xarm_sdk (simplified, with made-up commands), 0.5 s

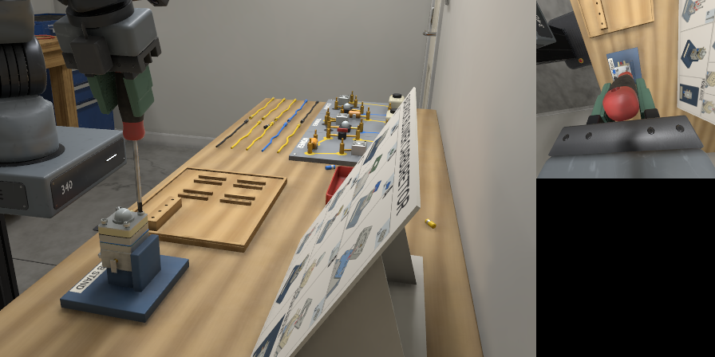R 420 -262 1084, 3 31 -95, 100 -8 1, 33. Base. Camera 707 -832 1221, -18 92 -36, 98 20 1
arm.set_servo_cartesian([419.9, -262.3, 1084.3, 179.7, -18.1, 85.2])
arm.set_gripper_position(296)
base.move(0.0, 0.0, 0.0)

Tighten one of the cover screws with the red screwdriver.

arm.set_servo_cartesian([417.5, -261.4, 1081.0, 179.6, -18.2, 71.2])
arm.set_gripper_position(0)
base.move(0.1, 0.0, 0.0)
